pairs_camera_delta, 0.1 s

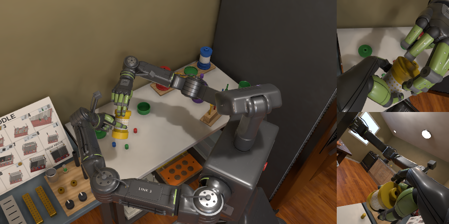R -187 -1 1395, -15 98 13, -5 13 -99, 81, tips 15 -2 125, 24 94 126, 6 95 126, -10 40 66, -21 40 59. L -197 55 1403, 81 35 46, 41 22 -88, 51, tips 17 -14 125, 23 -80 125, 8 -80 125, -10 -43 56, -22 -41 51. Base. Camera 2148, 5 -66 -75

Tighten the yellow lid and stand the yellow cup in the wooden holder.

R: position x=+0 y=+0 z=-2 rotation rx=+1.9 ry=-8.7 rz=-1.6 grip=-1 thumb thumb_x=+0 thumb_y=+0 thumb_z=+0 middle middle_x=+0 middle_y=+0 middle_z=+0 ring ring_x=+0 ring_y=+0 ring_z=+0 little little_x=+0 little_y=+0 little_z=-1 | L: position x=+1 y=-1 z=-1 rotation rx=-0.5 ry=+4.0 rz=+0.4 grip=-15 thumb thumb_x=+6 thumb_y=-60 thumb_z=-30 index index_x=-3 index_y=+34 index_z=-10 middle middle_x=-3 middle_y=+31 middle_z=-11 ring ring_x=+0 ring_y=+0 ring_z=+0 little little_x=+0 little_y=+0 little_z=+0 | base forward=+0 left=+0 turn_left=+0.0
